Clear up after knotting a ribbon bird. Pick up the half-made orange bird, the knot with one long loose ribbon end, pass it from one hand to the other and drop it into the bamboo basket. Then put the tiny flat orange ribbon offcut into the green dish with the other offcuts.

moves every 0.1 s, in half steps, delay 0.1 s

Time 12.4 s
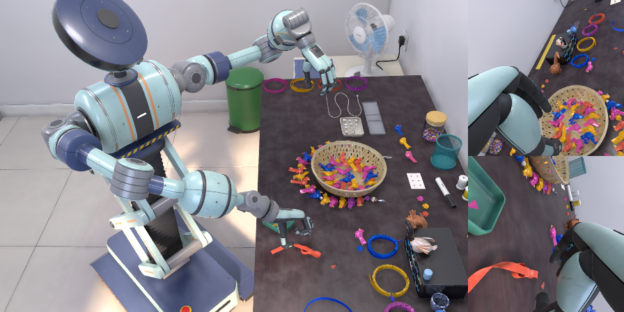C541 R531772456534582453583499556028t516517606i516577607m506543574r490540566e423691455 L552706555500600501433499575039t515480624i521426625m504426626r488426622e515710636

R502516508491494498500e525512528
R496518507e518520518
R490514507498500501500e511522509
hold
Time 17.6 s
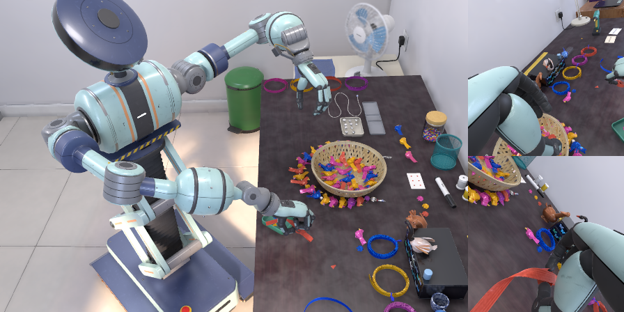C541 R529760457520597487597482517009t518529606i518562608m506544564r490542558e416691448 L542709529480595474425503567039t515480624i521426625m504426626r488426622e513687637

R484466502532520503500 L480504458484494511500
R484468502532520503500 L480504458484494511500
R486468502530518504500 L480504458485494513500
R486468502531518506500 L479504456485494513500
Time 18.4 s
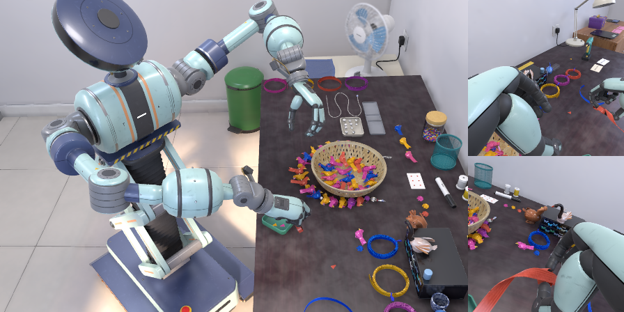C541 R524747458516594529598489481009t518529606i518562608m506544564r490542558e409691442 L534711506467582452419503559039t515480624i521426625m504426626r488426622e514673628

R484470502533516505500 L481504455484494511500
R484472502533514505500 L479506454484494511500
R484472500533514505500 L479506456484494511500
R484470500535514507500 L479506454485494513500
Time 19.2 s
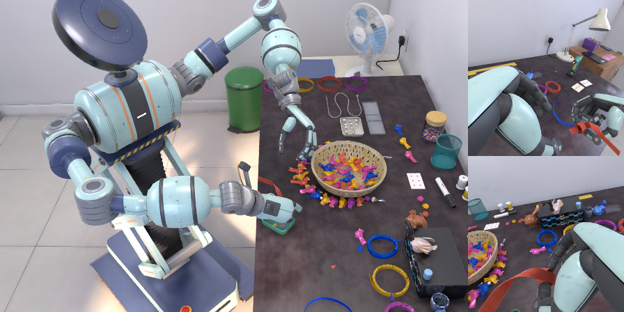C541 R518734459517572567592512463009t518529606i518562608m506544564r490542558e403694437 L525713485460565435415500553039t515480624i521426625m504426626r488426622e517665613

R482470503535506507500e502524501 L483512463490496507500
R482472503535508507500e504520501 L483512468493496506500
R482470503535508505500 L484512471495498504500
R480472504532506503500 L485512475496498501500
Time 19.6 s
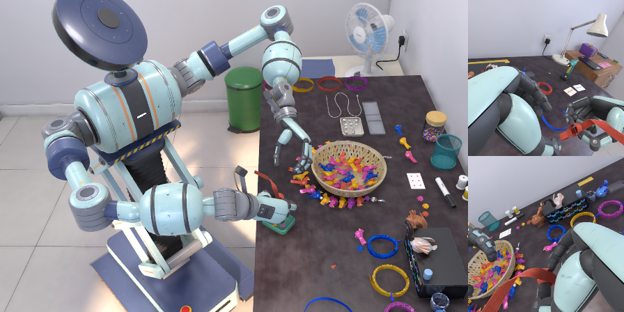C541 R515728459519553583589527462009t518529606i518562608m506544564r490542558e399697435 L521716476459558430413499550039t515480624i521426625m504426626r488426622e523671606

R483476505530504504500 L488510480496498501500
R485480504526504505500 L487512485
R488484503519504503500 L490510488
R490486503515502502500 L491506490
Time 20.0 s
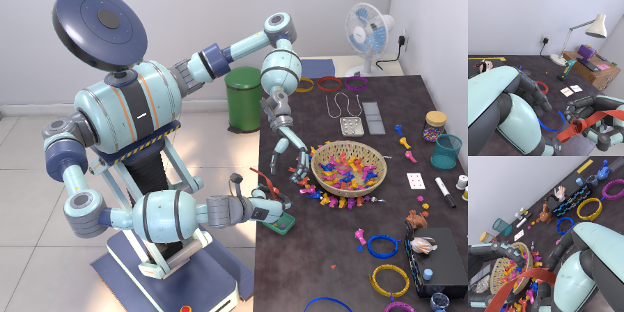C541 R512721460522532592586539466009t518529606i518562608m506544564r490542558e395701433 L518719471459556428413499549039t515480624i521426625m504426626r488426622e525675599

R493492504509502502500 L495504495
Ri501494497
R497498505500500500500
L497498503
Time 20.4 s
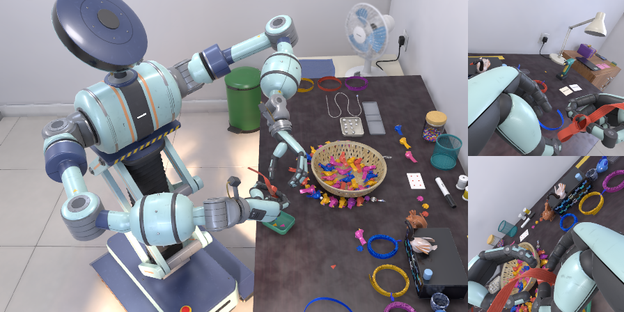C541 R511720460523527594585541467009t518529606i518562608m506544564r490542558e395701432 L518720469459556428413499549039t515480624i521426625m504426626r488426622e526676598

hold
hold
L490508493t500498500i500501500m500502500r500502500
L481518483t500495500i500505500m500506500r500505500
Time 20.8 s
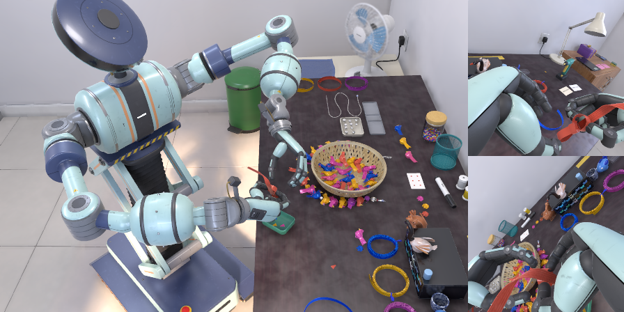C541 R511720460523527594585541468009t518529606i518562608m506544564r490542558e395701432 L517721469459556428413499549039t515480624i521426625m504426626r488426622e526676597

L476524475r500505500
L478522475t500495500i500504500m500506500r500505500
L483518478t500496500i500504500m500506500r500505500
L487512485t500496500i500504500m500506500r500505500
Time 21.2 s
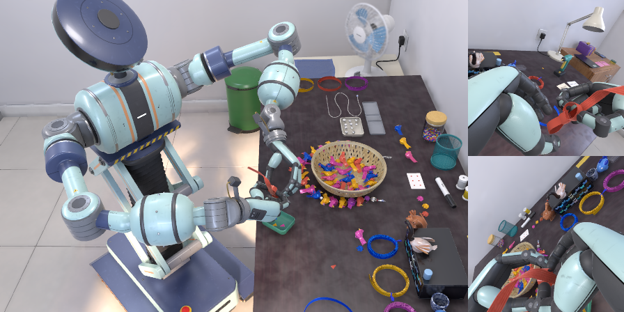C541 R511720460523527594585541468009t518529606i518562608m506544564r490542558e395701432 L513726463459556428413499549027t515474624i521432625m504433626r488432622e527679590

L492504494t500496500i500504500m500506500r500505500
Lt500496500i500505500m500506500r500505500
L499498502t500496500i500504500m500506499r500505500
Lt500496500i500505500m500501499r500505500
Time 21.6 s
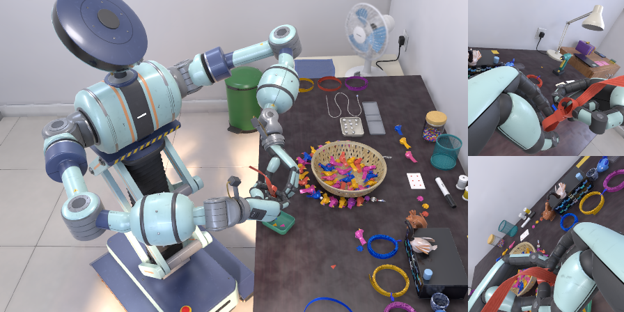C541 R511720460523527594585541468009t518529606i518562608m506544564r490542558e395701432 L512727462459556428413499549016t515470624i521437625m504440626r488439622e528679588

Lt500496500i500505500r500505500
Lt500495500i500505500r500505500
Lt500495500i500505500r500505500
Lt500495500i500501500r500505500
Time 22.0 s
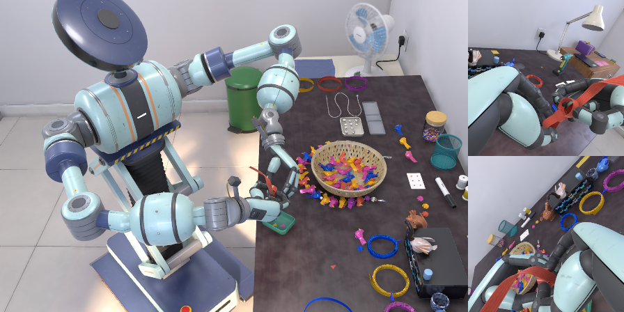C541 R511720460523527594585541468009t518529606i518562608m506544564r490542558e395701432 L512727462459556428413499549008t515464624i521442626m504439625r488445622e528679588

Lt500495500i500499500r500504500
Lt500497499i500503499r500501500
Lt500494497i500507498m500502499
hold
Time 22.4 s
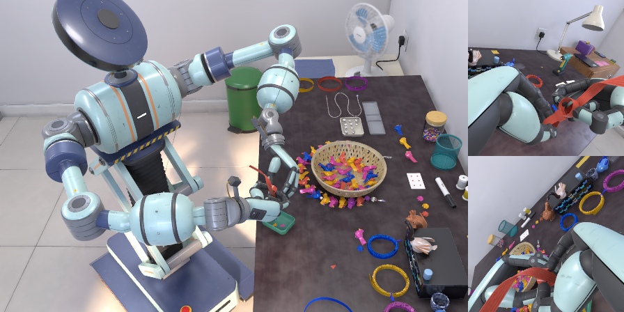C541 R511720460523527594585541468009t518529606i518562608m506544564r490542558e395701432 L512727462459556428413499549006t515462624i521443626m504439625r488448622e528679588

Lt500494498i500507498m500503499
hold
Rt499501500i501496498 Lm500502500
Ri500499499 Li499505498
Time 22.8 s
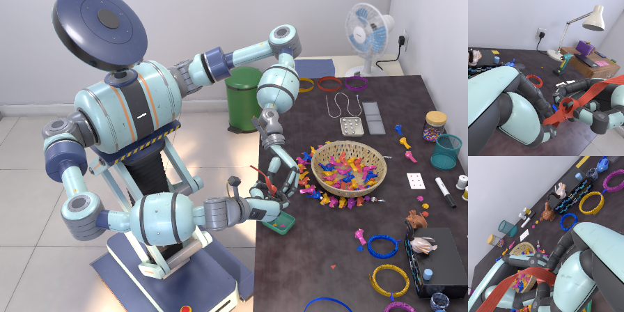C541 R511720460523527594585541468010t518528607i518562608m506544564r490542558e395701432 L512727462459556428413499549004t515462624i522444625m504441625r488447622e528679588

Rt500500499i500501500
Rt500499499
Ri500501500 Lt500495499i500504499
Rt500498500i500501500 Lt500497499i500503499m500501500
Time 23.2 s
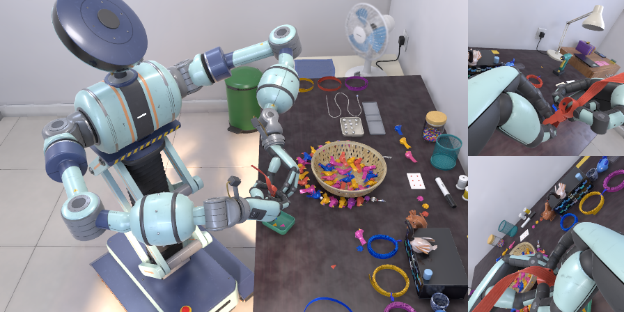C541 R511720460523527594585541468012t519527607i518563608m506544564r490542558e395701432 L512727462459556428413499549004t515461624i521444625m504441625r488447622e528679588

Rt499497500i499503500
Rt498493501i499508500m500499503r500499502 Li500504499
Rt498492500i499508500m500500506r500499505 Lt500496499
Rt498495500m500499507r500499506
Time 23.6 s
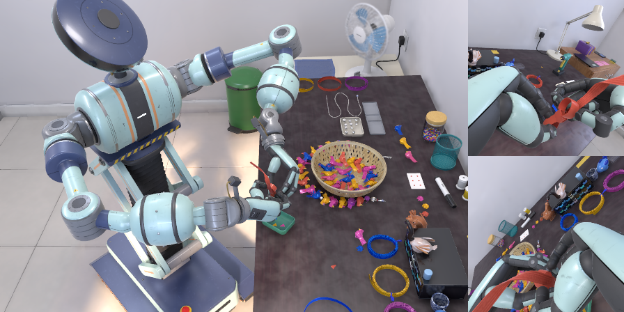C541 R511720460523527594585541468021t517520607i517570608m506543567r490541560e395701432 L512727462459556428413499549004t515462624i521445625m504441625r488447622e528679588

Rt500500499m500500506r500499505
Rt500503500m500500504r500499503
R498496499r500500502
R493492483t500502500
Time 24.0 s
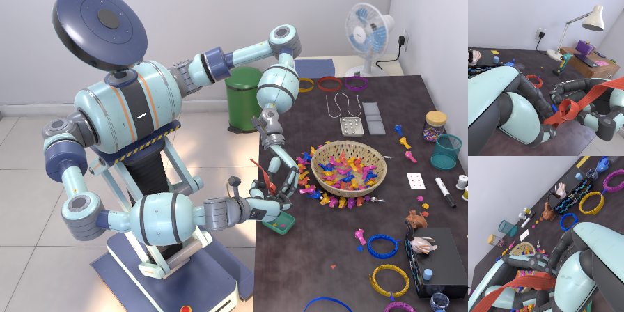C541 R511720460523527594585541468022t517521607i517572608m506543574r490540565e395701432 L512727462459556428413499549004t515462624i521445625m504441625r488447622e528679588

R491490467496500499500r500500501 L499498504
R494498456487498497500 L509490518
R500508456477496498500 L521482538502500499500
R508518471471496500500 L539486558504498499500
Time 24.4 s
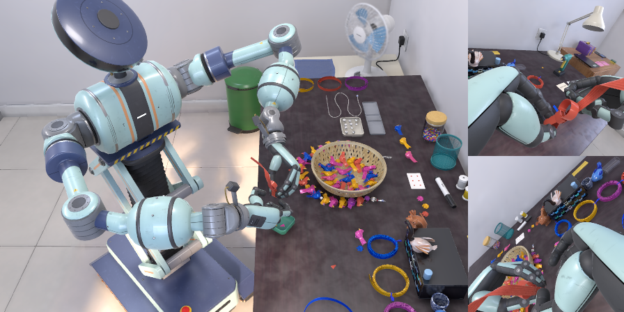C541 R511720451522532592586538466021t517522606i517572608m506544574r490540566e395701433 L514726464459556428413499549004t515462624i521445625m504441625r488447622e527679590

R515524485466496499500 L555496570506498498500
R519530495466496497500 L565510575507498496500
R520530498466496497500 L567516575509496495500
R519532501466496499500 L566520573511496495500
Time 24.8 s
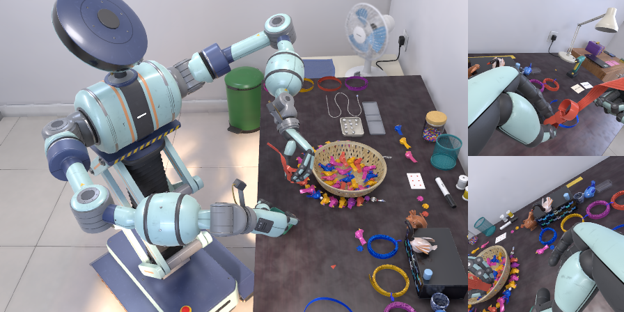C541 R515728447519556581588527461021t517522606i517572608m506544574r490540566e401698436 L528727481462561430412498547004t515462624i521445625m504441625r488447622e524677608

R518532503466496499500 L569520574511496495500t502496499m500502499
R518532503466496497500 L569520576511496495500
R519530503466494497500 L567520577510496493500
R518530503468494499500 L564520571510496493500e482442486
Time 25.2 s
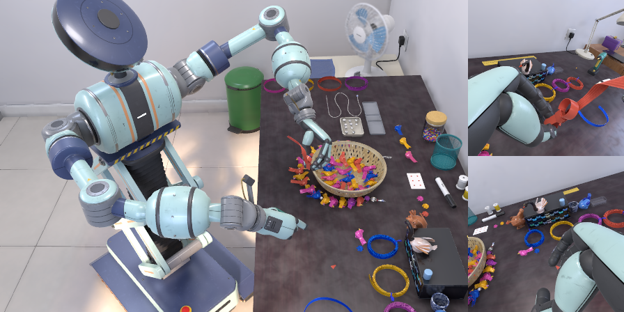C541 R520736446517574565590516459021t517522606i517572608m506544574r490540566e406696439 L544732497466567434410499544003t516462624i521445625m504442625r488447622e519675619

R518530503468496499500 L561522570511496495500t501494498i499504498r500501500
R515528502470498498500 L561518570509496495500e469382413
R516530504470496498500 L563516569509496495500e473396396
R516530504470496498500 L561516568511496495500i500504499e487440410
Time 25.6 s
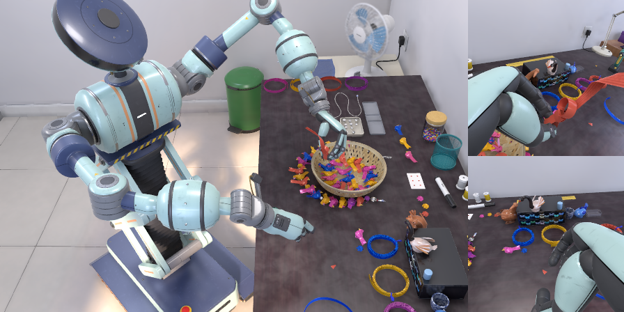C541 R525744445516587547591505460021t517522606i517572608m506544574r490540566e411695442 L559736511471572437409499542002t516461624i521445625m504442625r488448622e512655611

R518532505468496499500 L562524574511496495500t500495499m500502499e504482439
R518532505466496499500 L567524577509496495500t500496499e514500453
R518534505466496497500 L568524579509494495500t500497499i500504499m500501499e521514463
R518536503466496497500e541512536 L564528573509494495500t500496499e528528475
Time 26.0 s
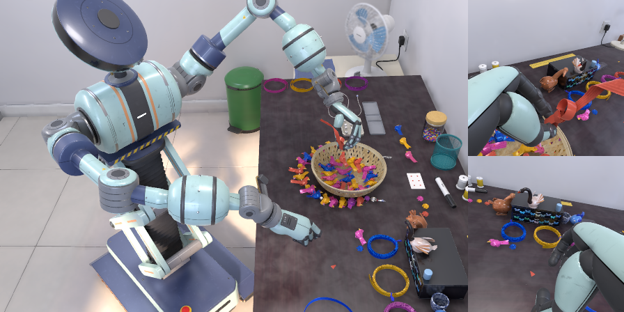C541 R529752445515595525593495463021t517522606i517572608m506544574r490540566e416694447 L574741527475578442408499539002t515461624i521445625m504443624r488448622e511652605

R516542504466496499500e542520538 L561538568509496495500t500497499e535540478
R517546508466496499500e536540533 L552556560509498495500i499503499m500500501
R515556508470496498500e535562528 L537574544505498496500t501498499m500499501
R510558506477496498500e527570523 L520576526503498497500
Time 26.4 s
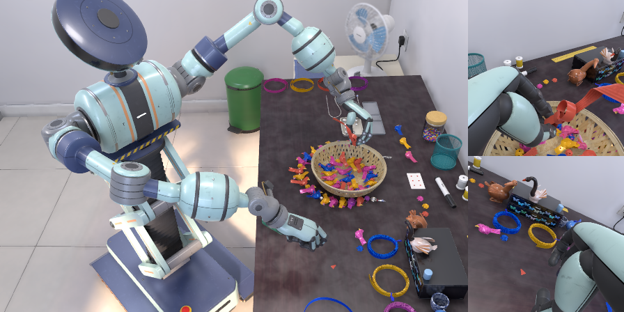C541 R534761444516599505594487468021t517522606i517572608m506544574r490540566e420694451 L584751539478581446407500538002t515461624i521445625m504443624r488448622e515658606

R503556503483498499500e522574521 L506568513e524542489
R497546503e516566518 L499552504e528556490
R493536504496500499500e515556517 L498540501
R493520504e510544514 L497524505500498500500
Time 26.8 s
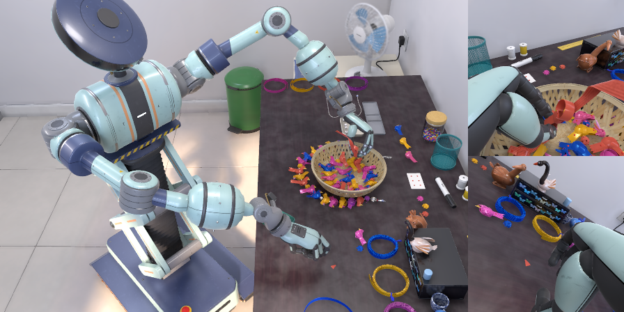C541 R535774444516599495594483471021t517522606i517572608m506544574r490540566e423707454 L586767541478582447407500537003t515461624i521445625m504442625r488448622e522673610

R493504506e512530513 L497504503
Re508520512
hold
hold
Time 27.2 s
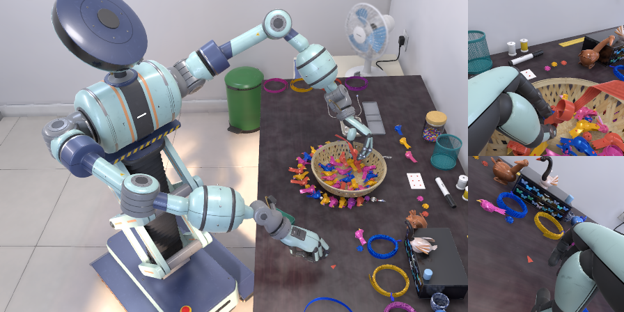C541 R536775444516598495594483471021t517522606i517572608m506544574r490540566e423708454 L586768541479582447407500537003t515461624i521445625m504442625r488448622e522674610

R493498506
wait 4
Lt501499500i500501500
Lt501500500i500501500
L497494505t500501500i500499500m500499500r500499500
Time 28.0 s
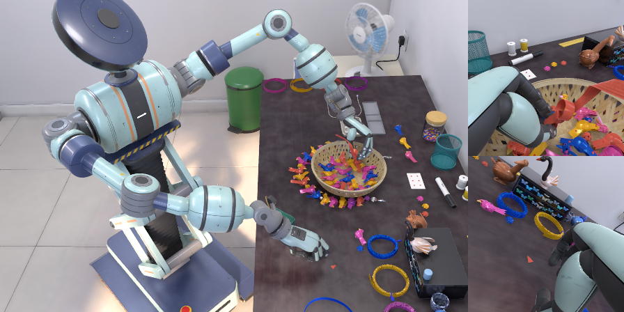C541 R536775444516599495594483471021t517522606i517572608m506544574r490540566e423708454 L586768541479582447407500537003t515462624i521445626m504442625r488448622e522674610

hold
L497496503t500501500i500499500m500498500r500498500
Lt500501500i500498500m500498500r500498500
Lt500505500i500495500m500495500r500494500
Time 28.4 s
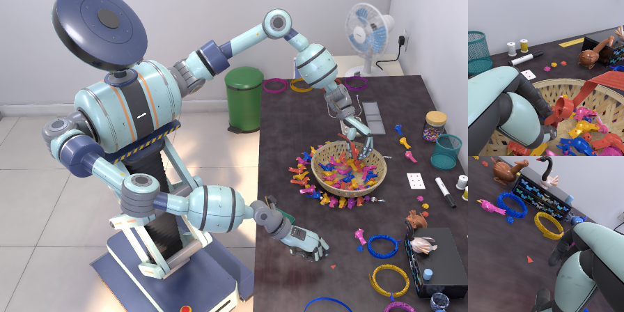C541 R536775444516598495594483471021t517522606i517572608m506544574r490540566e423708454 L586768541479582447407500537006t515463624i521444626m504440625r488447622e522673610

Lt500509500i500490499m500492500r500493499
Lt500512501i500488500m500489501r500490500
Lm500493500r500492500
Lt500505500m500497500r500490500
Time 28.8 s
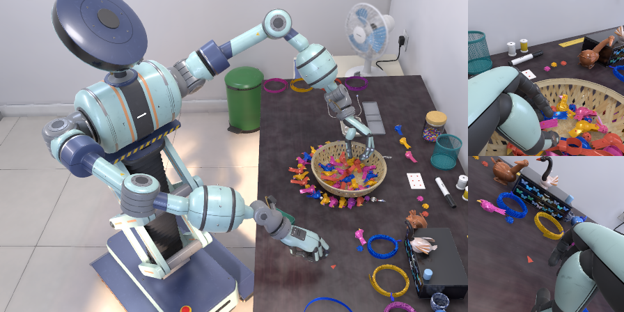C541 R536775444516598495594483471021t517522606i517572608m506544574r490540566e423708454 L586768541479582447407500537026t515473624i521433625m504431625r488438621e522673610

Lr500493500
hold
Lt500501500
hold
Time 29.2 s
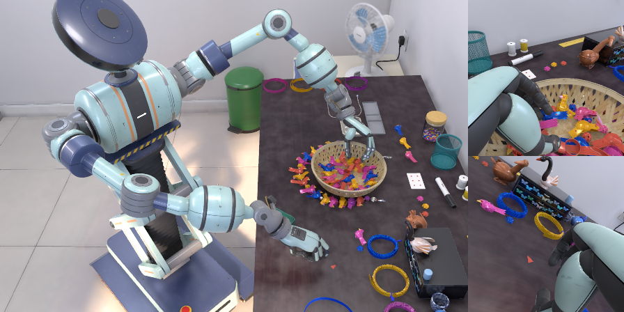C541 R536775444516598495594483471021t517522606i517572608m506544574r490540566e423708454 L586768541479582447407500537031t515476624i521431625m504429625r488430621e522673610

L497496505
hold
L497494505
L501486510
L504472520
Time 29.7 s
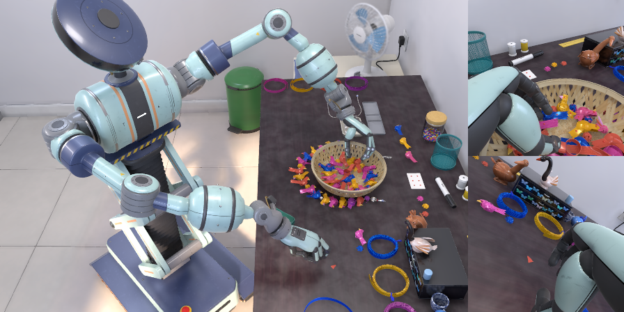C541 R536775444516599495594483471021t517522606i517572608m506544574r490540566e423708454 L586767541479582447407500537031t515476624i521431625m504429625r488430621e522673610

L506454527
L507436533
L509426533
L508424529
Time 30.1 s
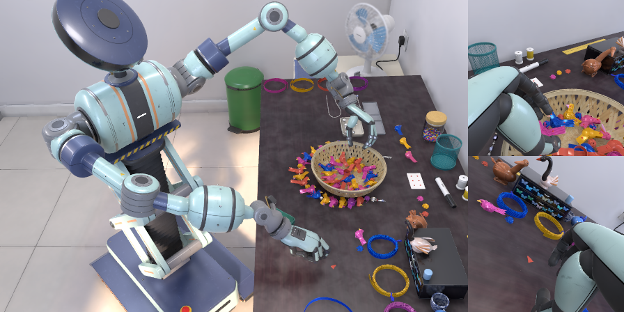C541 R536775444516598495594483471021t517522606i517572608m506544574r490540566e423708454 L589755547479582447407500537031t515476624i521430625m504429625r488430621e518663608

L505430524
L503438518
L501452512
L501462510
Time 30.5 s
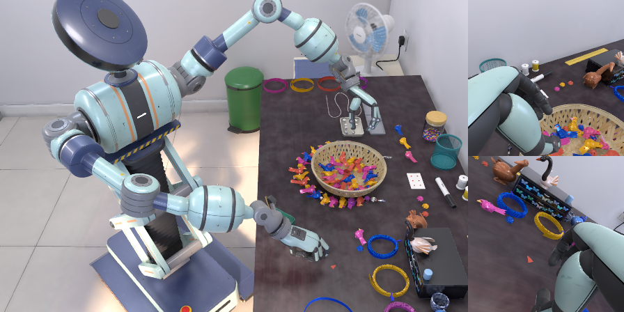C541 R536775444516598495594483471021t517522606i517572608m506544574r490540566e423708454 L590741551479582447407500536031t515476624i521430625m504429625r488430621e513655606

L500476506
hold
L497498503
hold
hold
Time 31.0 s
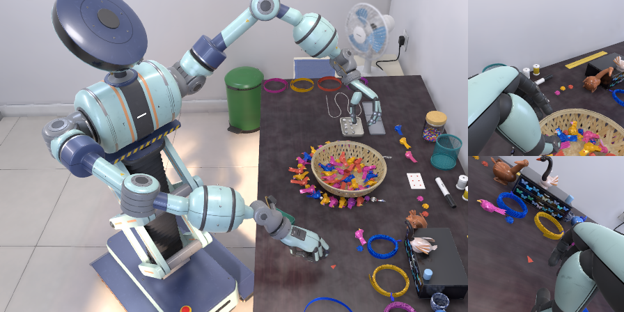C541 R536775444516599495594483471021t517522606i517572608m506544574r490540566e423708454 L591739551479582447407500537031t515476624i521430625m504429625r488430621e512653605

Rt504502501i499503502m500500502
Rt525515503i499518508m500499515r500499507
Rt544534496i501546504m498528545r498508533
Rt546552483i505556494m497581544r495550553
Rt524560470i507550481m499602515r492594532
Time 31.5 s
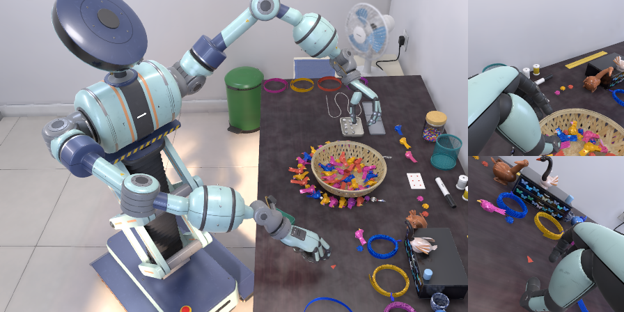C541 R536775444516599495594483471019t541535610i515592616m506544594r490539577e423708454 L591739551479582447407500537031t515476624i521430625m504429625r488430621e512653605

Rt497552468i509527484m501578487r492595497
Rt486532479i507512490r498559476
Rt491512492i504502499m500507494
Rt496499503i503494506m500481511r502496504
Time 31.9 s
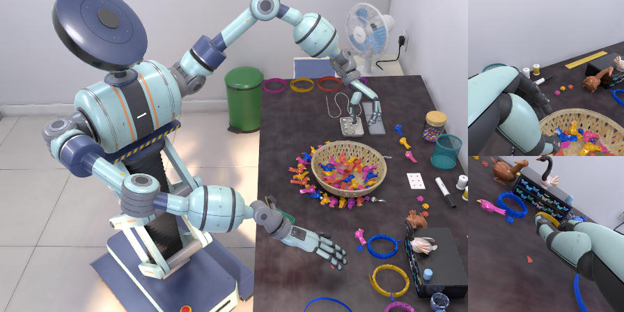C541 R536775444516599495594483471030t562599576i525642598m504646609r481639603e423708454 L591739551479582447407500537031t515476624i521430625m504429625r488430621e512653605

Rt494489513i502480517m500425514r503452523
Rt486483517i502476519m501397477r506405503
Rt477481515i502480514m501420443r507406455
Rt481487508i501489506r506445438
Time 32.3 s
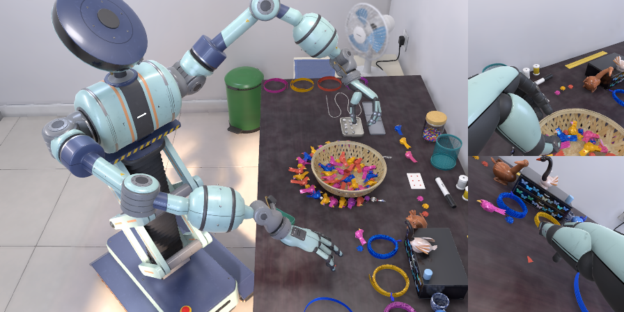C541 R536775444516599495594483471000t552592587i528626613m505574621r484593621e423708454 L591739551479582447407500537031t515476624i521430625m504429625r488430621e512653605

Rt488493503i500491504
Rt497497500m500501493r500501486
Rt499498500m500500497
R493506506i500498501
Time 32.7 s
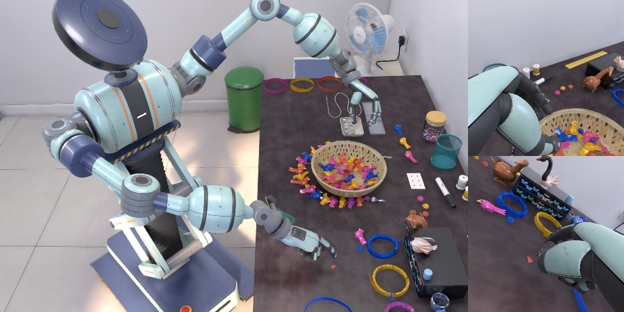C541 R536775444516598495594483471000t533580594i529611621m505540565r490538559e423708454 L591739551479582447407500537031t515476624i521430625m504429625r488430621e512653605

R492522508t500499500e509544516
R491534511t500499500e507556517
R490538507e507558519
R491532507500500500500e508554523
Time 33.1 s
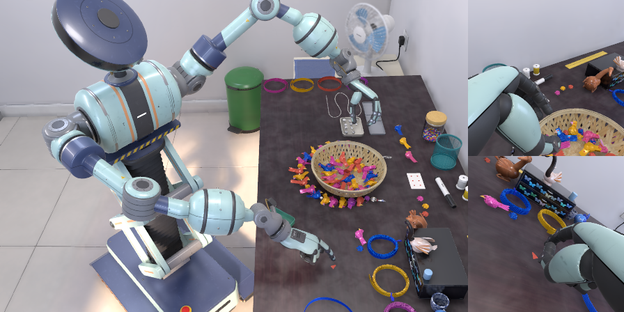C541 R535780444516599495594483471000t533578594i529610622m505540564r490538559e423715454 L591739551479582447407500537031t515476624i521430625m504429625r488430621e512653605

R492522508e510542522
R491514507e508532521
R493508506e510528522
R493504504e510524520
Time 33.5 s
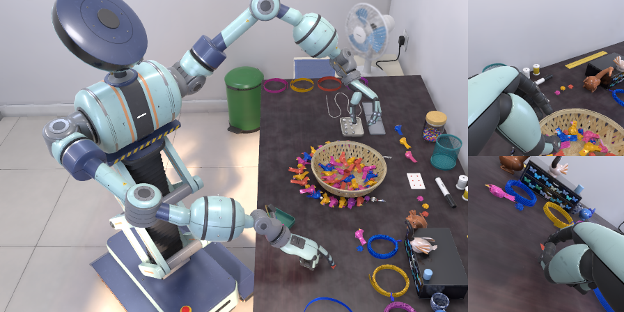C541 R535786445516599495594483471000t533578594i529610622m505540564r490538559e423720455 L591739551479582447407500537031t515476624i521430625m504429625r488430621e512653605

R491504507
R491504505
R493502504
hold
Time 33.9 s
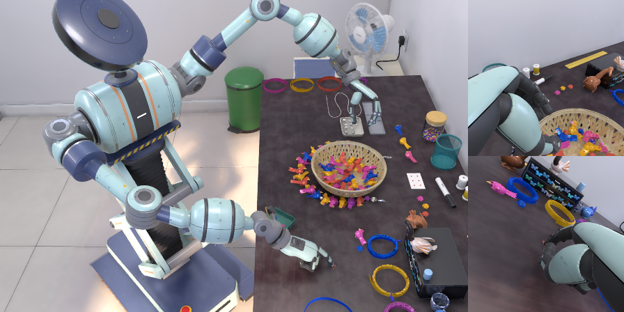C541 R535787445517599495594483471000t533578594i529610621m505540564r490538559e423722456 L591739551479582447407500537031t515476624i521430625m504429625r488430621e512653605

R491500507
hold
hold
R493494504
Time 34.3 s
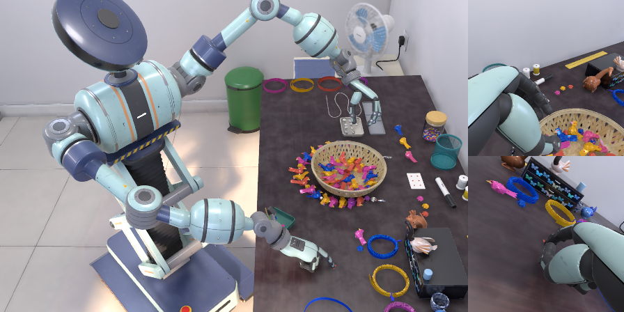C541 R535787445517598495594482471000t533578594i529611621m505540564r490538559e423722456 L590739551479582447407500537031t515476624i521430625m504429625r488430621e512653605

R493490504
R491490507i499498500
R491490507i500499500
R496492507
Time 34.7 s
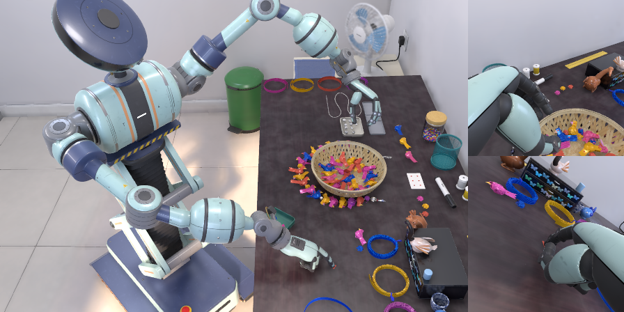C541 R535786445517598495594483471000t533578594i529609622m505540564r490538559e423721455 L591739551479582447407500537031t515476624i521430625m504429625r488430621e512653605

R498494509i500501500
R496500509
R493504506
R491508507
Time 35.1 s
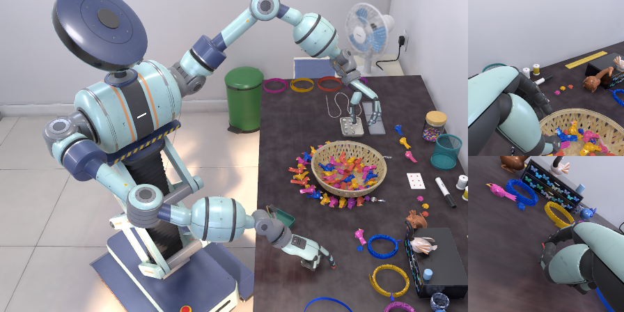C541 R536786445516599495594483471000t533578594i529610621m505540564r490538559e423721457 L591739551479582447407500537031t515476624i521430625m504429625r488430621e512653605

R490508507
R483508507
R474506505
R462504506i500496502e479522485
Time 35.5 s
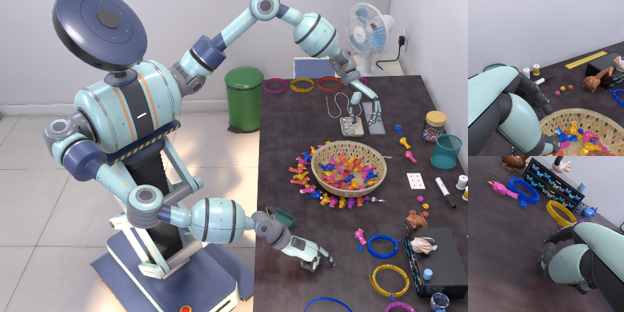C541 R535788446517598495594482471000t533578594i529613620m505540564r490538559e422722455 L590739551479582447407500537031t515476624i521430625m504429625r488430621e512653605

R454502505i500495502e471524477
R445504505i500494502
R439504505
R435504506i499494502
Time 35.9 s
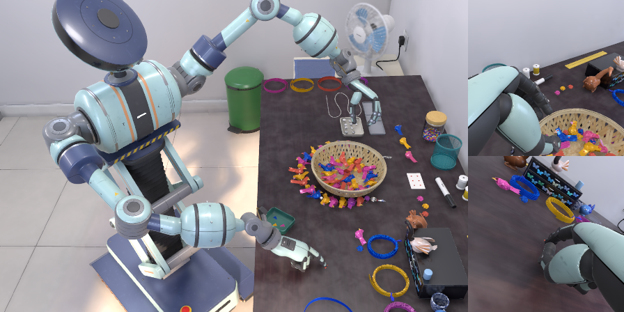C541 R526788446518598495594481471000t533578594i529612620m505540564r490538559e412724446 L590739551479582447407500537031t515476624i521430625m504429625r488430621e512653605

R433504506i499494502
R431506507
R431506507i499494502
R433506506
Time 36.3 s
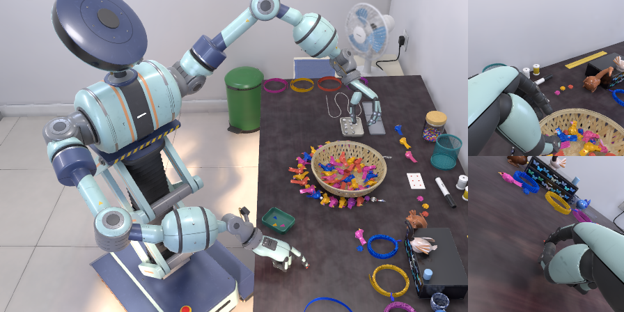C541 R515787447518598495594481471000t533578594i529611621m505540564r490538559e403725440 L591739551479582447407500537031t515476624i521430625m504429625r488430621e512653605

R435506506
R441506506i499494503
R448506506
R455506504
